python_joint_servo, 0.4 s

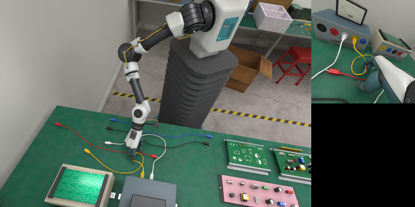R joints -38 47 92 -10 -32 103, 270 -532 22, 21 9 -97, 59 -81 5, 43, tips 15 25 124, 21 97 126, 6 70 126, -10 40 66, -22 39 59. Torso joints 417. Base. Camera 588 -650 870, -53 32 -78, 42 90 8
arm.servo_j([-0.661, 0.818, 1.607, -0.173, -0.552, 1.794])
arm.gripper.move(0.043)
arm.move_thumb(0.015, 0.025, 0.124)
arm.move_index(0.021, 0.097, 0.126)
arm.move_middle(0.006, 0.070, 0.126)
arm.move_ring(-0.010, 0.040, 0.066)
arm.move_little(-0.022, 0.039, 0.059)
torso.move(0.417)
base.move(0.000, 0.000, 0.000)

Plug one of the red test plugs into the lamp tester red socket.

arm.servo_j([-0.748, 0.931, 1.695, -0.173, -0.596, 1.922])
arm.move_thumb(0.015, 0.026, 0.124)
arm.move_index(0.021, 0.098, 0.125)
arm.move_middle(0.006, 0.068, 0.125)
arm.move_little(-0.021, 0.039, 0.059)
